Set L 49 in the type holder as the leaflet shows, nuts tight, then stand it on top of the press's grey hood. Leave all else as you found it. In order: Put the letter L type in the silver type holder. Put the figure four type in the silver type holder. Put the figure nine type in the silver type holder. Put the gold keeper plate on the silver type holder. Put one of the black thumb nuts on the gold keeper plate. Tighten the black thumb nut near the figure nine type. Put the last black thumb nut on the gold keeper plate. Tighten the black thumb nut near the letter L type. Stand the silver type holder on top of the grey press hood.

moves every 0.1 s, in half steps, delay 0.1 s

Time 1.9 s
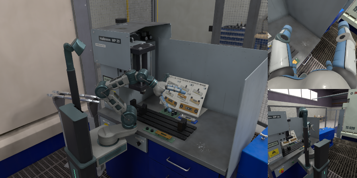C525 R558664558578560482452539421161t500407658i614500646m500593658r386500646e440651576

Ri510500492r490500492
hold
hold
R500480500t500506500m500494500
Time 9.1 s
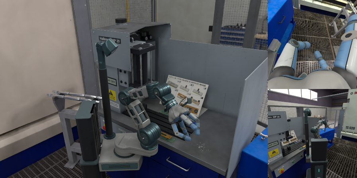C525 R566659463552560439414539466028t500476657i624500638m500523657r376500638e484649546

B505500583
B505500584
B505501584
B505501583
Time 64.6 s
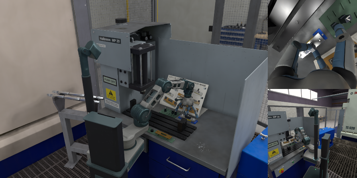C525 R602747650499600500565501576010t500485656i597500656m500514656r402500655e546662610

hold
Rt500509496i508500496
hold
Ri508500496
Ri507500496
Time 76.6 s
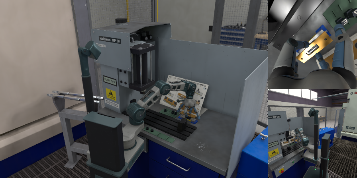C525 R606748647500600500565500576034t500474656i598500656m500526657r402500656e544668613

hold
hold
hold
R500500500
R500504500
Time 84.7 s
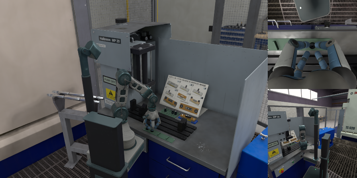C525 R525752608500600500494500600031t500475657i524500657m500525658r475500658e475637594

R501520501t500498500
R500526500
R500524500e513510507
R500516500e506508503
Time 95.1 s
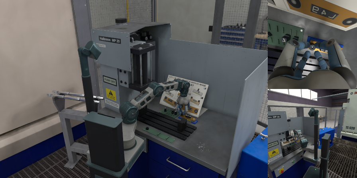C525 R595748656500600500551500414025t500477657i522500656m500521656r478500656e533674621

R500500500500386500500m500502501
R500500500500386500500t500500501
R500500500500388500500
R501500499500388500500t500501500
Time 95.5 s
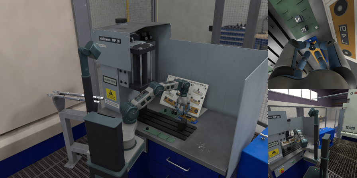C525 R596748656500600500598500481028t500476658i524500657m500523657r477500657e534673620

R499500501500388500500e501498501
R500498500501388501500
R500500500501388501500
R501500499500388500500
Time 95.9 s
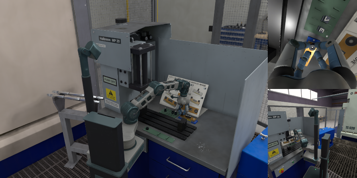C525 R596748656499600500580500561028t500477657i524500657m500523657r477500657e534671620

R500500500500386500500e501498501
R499498501500386500500
R500500500500388500500
R500500500500388500500
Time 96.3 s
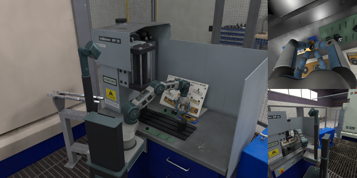C525 R596748656499600500507500600027t500477657i524500657m500523657r477500657e535670620

R500500500500388500500
R500500500500386500500e500496500
R500500500500386500500
R499500499500388500500
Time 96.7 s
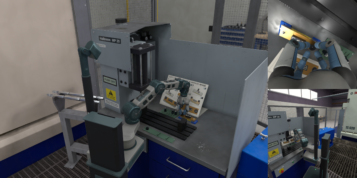C525 R596748656499600500430500571028t500477657i524500657m500523657r477500657e536669620

R500500500501388501500
R500498500501388501500e501496496
R500502500501392499500
R499510501501416499500
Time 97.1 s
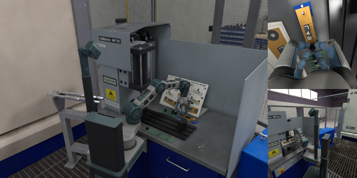C525 R595748656499600500400499497028t500477657i524500657m500523657r477500657e536667619

R500516500500446500500
R501516499500474500500
R500512500500492500500
hold
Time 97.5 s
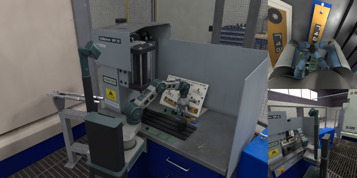C525 R595751656499600500404499472028t500477657i524500657m500523657r477500657e537668619

hold
hold
hold
Rt500505500i496500500m500495500r505500500
R501500499500502500500
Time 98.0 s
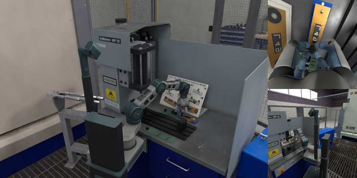C525 R595751656499600500404499472026t500478657i523500657m500522657r477500657e537668619

Rt500505500i496500500m500495500r505500500
R500500500500506500500t500500499i495500500m500499500r499500500
R500500500500524500500t500499499r500500499
R500500500500544500500t500507497i493500496m500491496r510500496
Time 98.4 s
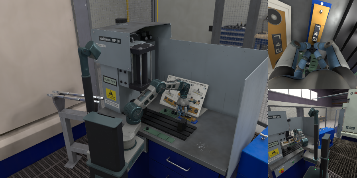C525 R596751656499600500402499480022t500480657i519500658m500520658r479500658e537668619

R500500500500574500500t500512495i487500493m500484492r517500492
R500500500500598500500t500513494i484500491m500480490r520500490
R500500500499608499500t500513494i482500490m500479489r521500489e492512506
R500500500499610499500t500515493i480500488m500477487r523500487
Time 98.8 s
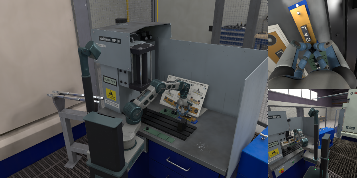C525 R596751656500600500410500544018t500482657i518500657m500519657r481500657e536669619

R500500500500612500500
R500500500500612500500t500514493
R500500500499610501500
R500500500499610501500
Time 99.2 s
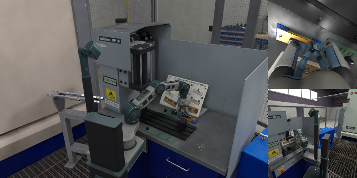C525 R595751656500600500472500596017t500482657i518500657m500519657r481500657e535670620

R501498499500612500500e496510502
R501498499499612499500
R501500499500610500500
R501500499500610500500
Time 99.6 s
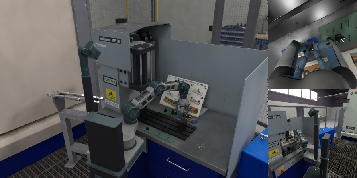C525 R595752656500600500551500586017t500482657i518500657m500519657r481500657e535672620

R503498497500612500500e500508500
R503498497500612500500
R503498497500612500500
R503498497500612500500e497512500
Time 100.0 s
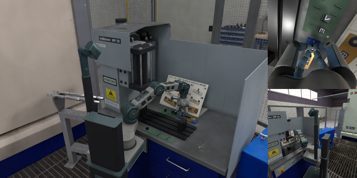C525 R595752656500600500598500520017t500482657i518500657m500519657r481500657e534673621

R503498497500610500500
R500498497500610500500
R500498497500612500500
R500498497500612500500
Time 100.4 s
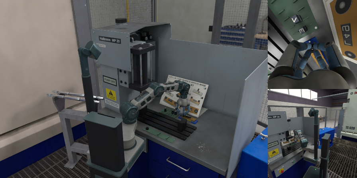C525 R596752656499600500581500441017t500482657i518500657m500519657r481500657e534675621

R500498500500610500500e499510501
R500498500500610500500
R500498500499610499500
R500498500499610499500
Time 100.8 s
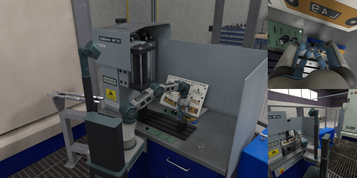C525 R596752656500600500512500401017t500482657i518500656m500519657r481500657e534676621

R499498499500612500500
R497498500500608500500m499477487e499510501
R499498501500588500500
R499498501500562500500m499477487r522500488
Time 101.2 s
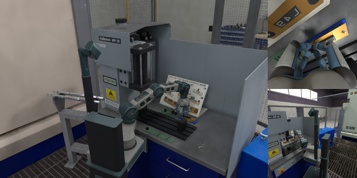C525 R596752656499600500440500420017t500482657i518500657m500519657r481500657e533678621

R499498501500534500500m499477487
Rm499477487
Rm499477487
Rm499477487
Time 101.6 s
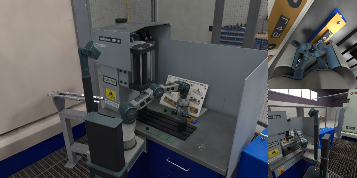C525 R596752656499600500428500430018t500482657i518500657m500519657r481500657e533678621

Rt500510495i485500492m499482490r517500491
R499498501500500500500t500503498i495500497m500494497r506500497
R499496501500498500500t500499500i501500500m500501500r499500500
R499488501500482500500t500497500i503500500m500503500r497500500
R499480501500460500500t500497500i503500500m500503500r497500500
R500482500500428500500
R501488499500402500500e500496500
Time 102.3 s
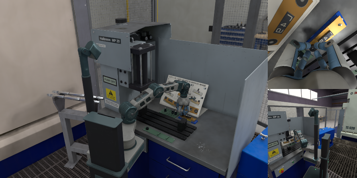C525 R595749656500600500444500417025t500479657i521500657m500522658r478500657e533676621

R503494497500390500500t500499500i501500500m500501500r499500500e500500500
R500498497500388500500t500499500
R501500499501386501500i501500500
R501500499501386501500
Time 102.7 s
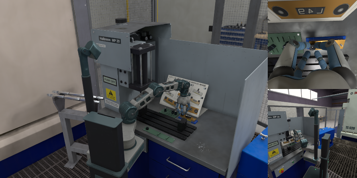C525 R596748656500600500522500403027t500477657i522500657m500523658r477500657e534675621

R500500500500388500500
R499498501500388500500i501500501e499498501
R500500500500386500500
R500502500501386501500t500499500
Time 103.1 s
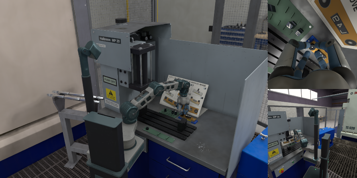C525 R596748656500600500588500452027t500477657i523500657m500523658r477500657e534673621

R500500500501386501500
R499500501500386500500
R500498500500388500500e500496500
R500500500500388500500
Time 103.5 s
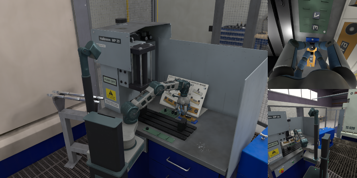C525 R596748656500600500594500534028t500476657i524500658m500523658r477500657e534672620

R500500500500388500500
R500500500500386500500e500496500
R499500499500386500500
R499500499500388500500
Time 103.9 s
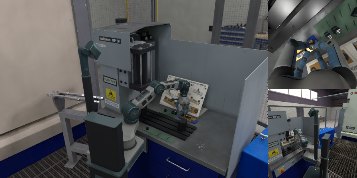C525 R596748656500600500537500593028t500476657i524500658m500523658r477500657e535670620

R500498500500388500500
R500500500500386500500
R500500500500386500500e503496500
R500500500501388501500
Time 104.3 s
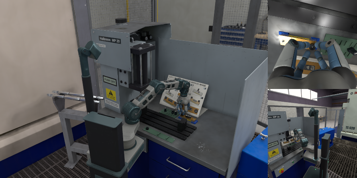C525 R596748656500600500455500589028t500476657i524500658m500523658r477500657e535668619

R500500500501388501500
R501498499500386500500
R499500501500386500500e500496500
R499502501500392500500
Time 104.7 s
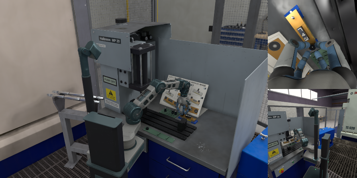C525 R596748656499600500403499525028t500476657i524500658m500523658r477500657e536667619

R500510500500416500500
R501518499501446499500
R500518500501474499500
R500512500500492500500
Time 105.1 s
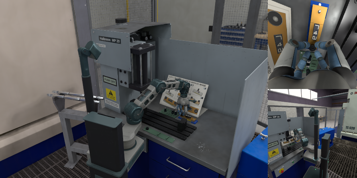C525 R596751656500600500404500471028t500476657i524500658m500523658r477500657e537667619

R500506500
hold
hold
Rt500504501i494500500m500495500r505500501
R500500497500502500500r505500500
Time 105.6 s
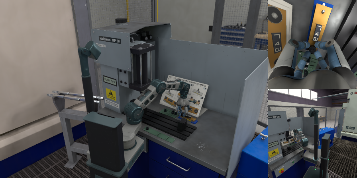C525 R596752656500600500405499470028t500476657i524500658m500523658r477500657e537667619

Rt500505500i494500500m500495500r505500500
R501500499500506500500i498500499m500498499r502500499
R501502499500524500500t500506497i490500495m500490495r511500495
R500502500500546500500t500511494i482500490m500482490r519500490
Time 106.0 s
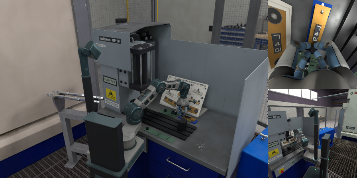C525 R596751656500600500403500474021t500480658i520500658m500520658r480500658e537667619

R500500500500574500500t500514492i477500487m500476487r525500486
R501500499500598500500m500479488e494512503
R501500499500610500500r522500488
R501500499499612499500m500478488
